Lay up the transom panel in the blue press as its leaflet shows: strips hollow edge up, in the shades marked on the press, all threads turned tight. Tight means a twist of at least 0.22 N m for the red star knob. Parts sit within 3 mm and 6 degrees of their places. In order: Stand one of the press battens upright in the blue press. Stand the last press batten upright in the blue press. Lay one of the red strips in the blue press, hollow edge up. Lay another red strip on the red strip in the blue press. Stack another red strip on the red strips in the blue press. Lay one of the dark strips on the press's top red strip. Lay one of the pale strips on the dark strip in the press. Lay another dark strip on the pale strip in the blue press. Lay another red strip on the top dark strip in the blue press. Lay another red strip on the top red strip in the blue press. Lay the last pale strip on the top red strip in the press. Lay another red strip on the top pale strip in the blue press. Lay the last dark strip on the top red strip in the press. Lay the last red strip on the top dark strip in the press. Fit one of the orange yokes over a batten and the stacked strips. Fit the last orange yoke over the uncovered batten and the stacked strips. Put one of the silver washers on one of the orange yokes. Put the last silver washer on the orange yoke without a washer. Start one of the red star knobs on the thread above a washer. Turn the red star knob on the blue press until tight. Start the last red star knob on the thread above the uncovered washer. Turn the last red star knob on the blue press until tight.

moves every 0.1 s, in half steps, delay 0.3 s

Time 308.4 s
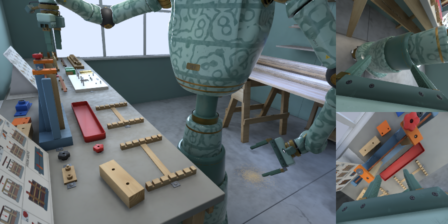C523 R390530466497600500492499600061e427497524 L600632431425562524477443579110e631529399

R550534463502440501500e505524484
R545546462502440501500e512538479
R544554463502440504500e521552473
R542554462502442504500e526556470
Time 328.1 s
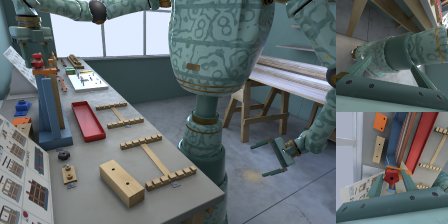C523 R386541437499600501548500588049e424493498 L601632431425562524477443579110e632529399

R502500501500394500500
R502500501500392500500
R500500500502392501500
R500498500503394500500
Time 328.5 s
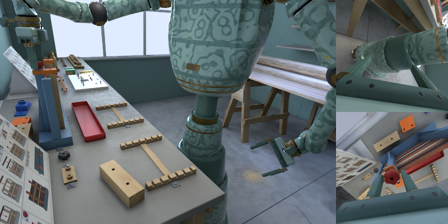C523 R386541437500600500473499596049e424494497 L600632431425562524477443579110e632529399

R500500500501394498500e506514492
R500500500500394500500
R502500501500394500500
R500498500500392500500
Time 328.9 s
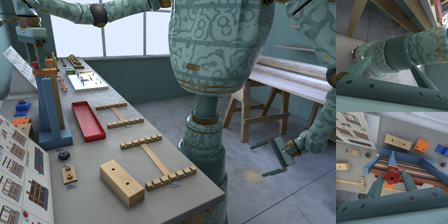C523 R386541437500600501413499549049e425496497 L600632431425562524477443579110e632529399

R500500500501392498500
R500500500500394500500
R502500501500394500500
R502500501500392500500
